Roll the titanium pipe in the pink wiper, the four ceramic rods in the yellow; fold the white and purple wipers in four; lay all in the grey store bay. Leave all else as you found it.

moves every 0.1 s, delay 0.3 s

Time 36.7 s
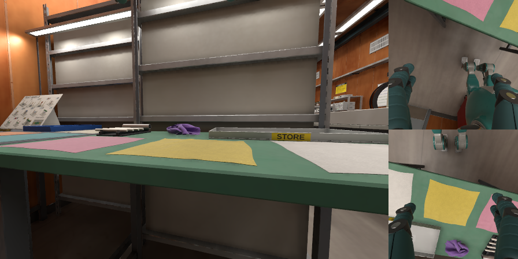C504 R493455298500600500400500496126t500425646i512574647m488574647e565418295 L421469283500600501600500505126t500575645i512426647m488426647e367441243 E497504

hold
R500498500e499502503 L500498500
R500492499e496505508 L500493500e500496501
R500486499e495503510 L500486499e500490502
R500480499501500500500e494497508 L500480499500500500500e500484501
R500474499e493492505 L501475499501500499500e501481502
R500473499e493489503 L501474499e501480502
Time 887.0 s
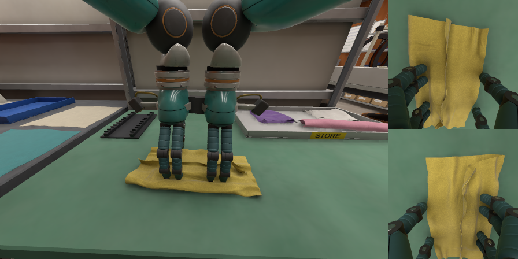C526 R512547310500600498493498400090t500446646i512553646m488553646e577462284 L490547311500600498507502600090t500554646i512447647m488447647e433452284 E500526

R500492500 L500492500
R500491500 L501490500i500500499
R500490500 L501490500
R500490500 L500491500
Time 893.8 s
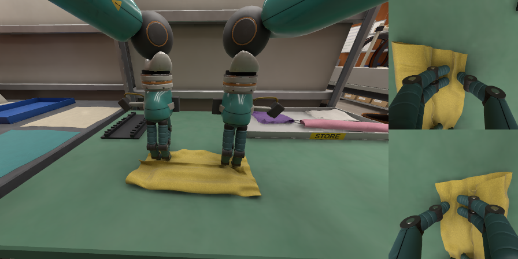C526 R521549313500600499482499402010t500486645i512513646m488513646e583463282 L481549319500600499506501600010t500514645i512487647m488487647e428455284 E500526

Rt500504500i500495500m500495500 Lt500496501i500505500m500505500
R501502499t500504500m500495500 Lt500496500i500505500m500505500
Rt500504500i500495500m500495500 Lt500495500i500505500m500506500
Rt500504500i500495500m500495500 Lt500495500i500506500m500506500
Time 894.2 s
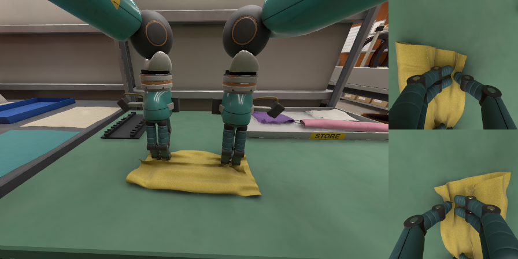C526 R521549313500600499482499402001t500491645i512508646m488509647e583463282 L481549318500600498506502600000t500508646i512492647m488492647e428455283 E500526

Rt500504500i500495500m500495500 Lt500498499i500503499m500503499
R500503500t500501499i500498499m500498499 Lt500493497i500507497m500507497
Rt500506498i500495498m500495498 Lt500488494i500510495m500510495
Rt500510495i500492496m500492496 Lt500487494i500511495m500511495
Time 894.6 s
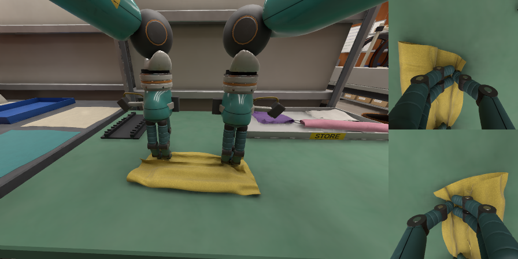C526 R521548313500600499482499402000t500493646i512505647m488505647e583463282 L481549318500600499506501600000t500507647i512494648m488495648e428455283 E500526

Rt500512495i500490496m500490496
R501502500
hold
Ri500491496
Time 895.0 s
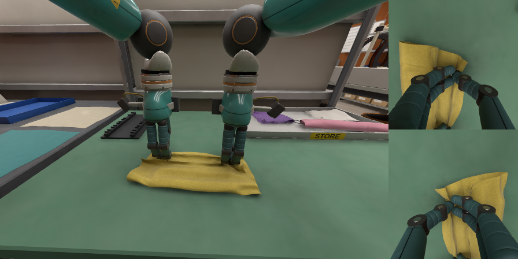C526 R521548313500600499482499402000t500493646i512505647m488505647e583463282 L481549318500600498506502600000t500506646i512495647m488495647e428455283 E500526

hold
hold
R501500501 L499501500
R501498501499499499500 L499498499500499500500
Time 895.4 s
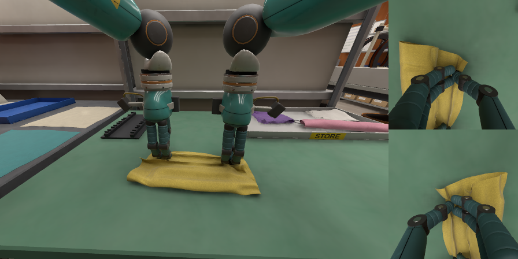C526 R521548313500600498482498402000t500493646i512504647m488505647e583463282 L481549318500600498506502600000t500506646i512495647m488495647e428455283 E500526

R501494500500498500500 L499493499
R500491499501498500500 L499489498
R501491497501498500500 L499489496501500500500
R500492495501498500500 L499491494502500500500
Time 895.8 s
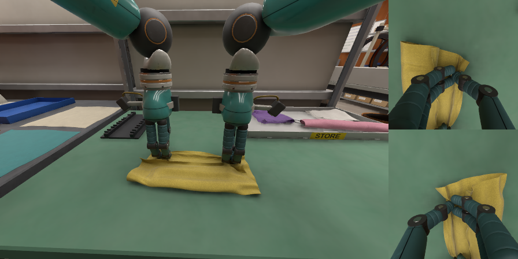C526 R521548313500600498483498401000t500493646i512504647m488505647e583462282 L481548318500600498505502600000t500506646i512495647m488495647e427455283 E500526

R500493494502498499500 L499492493502500500500
R500494493502498499500 L499492492502500500500
R500495493502499500500 L499493491502500500500
R500495492502499500500 L499494491502500500500
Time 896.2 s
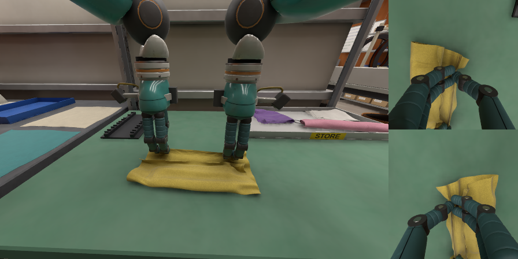C526 R521543311501600501487501401000t500493646i512504647m488505647e585459281 L481543316500600501505499600000t500506646i512495647m488495647e425450282 E500526

R500495492502498500500 L500495491502500501500
R500495492502498500500 L500495490502500501500
R500496491502499500500 L499496489502500500500
R500498490503499499500 L499497489502500499500
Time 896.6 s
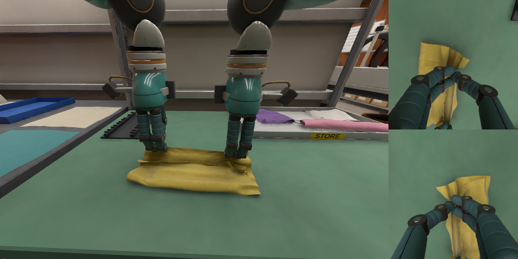C526 R521541308501600504489504401000t500493646i512504647m488505647e586457280 L481540312500600504505496600000t500506646i512495647m488495647e423446280 E500526

R500499490503499499500 L499498489502500500500
R500499490502499500500 L500498489502500500500
R501499490502499500500 L500498489502500500500
R501499491502499500500e501494499 L499499489502500500500
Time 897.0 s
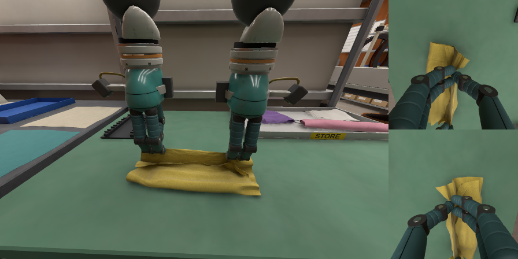C526 R521539304501600508491509401000t500493646i512504647m488505647e588455279 L480538307500600508505492600000t500506646i512495647m488495647e422442279 E500526

R500499493 L499500491502500500500
R500500494501500500500 L499500494
hold
hold
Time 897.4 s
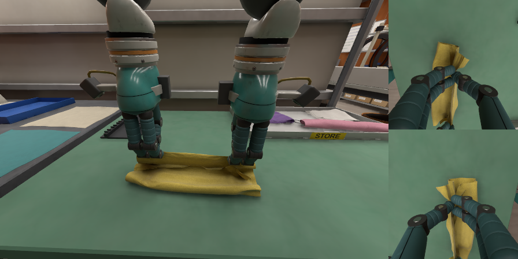C526 R521539300501599511492511401000t500493646i512504647m488505647e588453279 L481537303501599511505489599000t500506646i512495647m488495647e421440278 E500526

L500501499
hold
hold
hold
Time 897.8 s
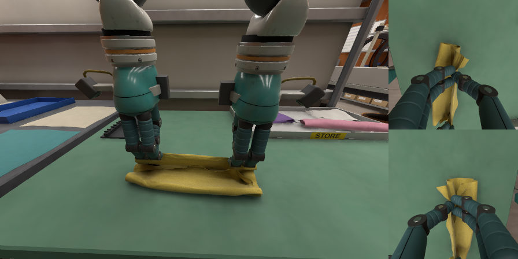C526 R521538299501599512492512401000t500493646i512504647m488505647e589452279 L481537302501599511505488599000t500506646i512495647m488495647e420439278 E500526

hold
hold
hold
hold
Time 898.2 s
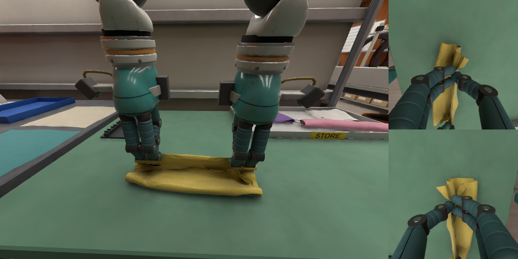C526 R521539299501599512492512401000t500493646i512504647m488505647e589452279 L481537301501599511505489599000t500506646i512495647m488495647e421439278 E500526

hold
hold
hold
hold
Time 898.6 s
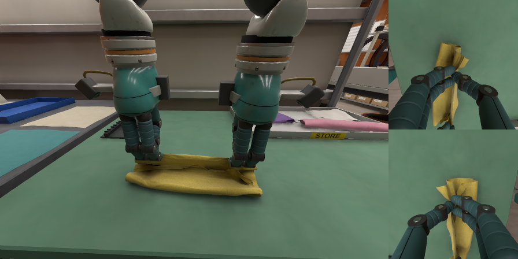C526 R521539299501599512492512401000t500493646i512504647m488505647e589452279 L481537301501599511505489599000t500506646i512495647m488495647e421439278 E500526

hold
hold
hold
R500501497 L500501498501500500500
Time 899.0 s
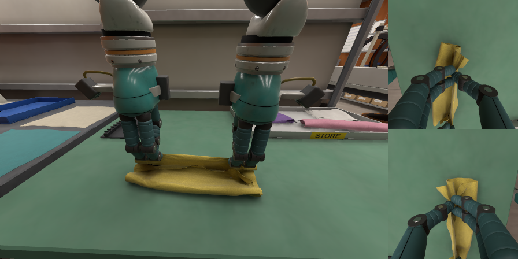C526 R521539299501599512492512401000t500493646i512504647m488505647e589452279 L481537301501599511505489599000t500506646i512495647m488495647e421439278 E500526

R500501494501499499500 L500501495502500500500
R500501492502499499500 L500502491502500500500
R500501490502499500500 L500502490502499500500
R501502489502499500500 L500503489502500500500
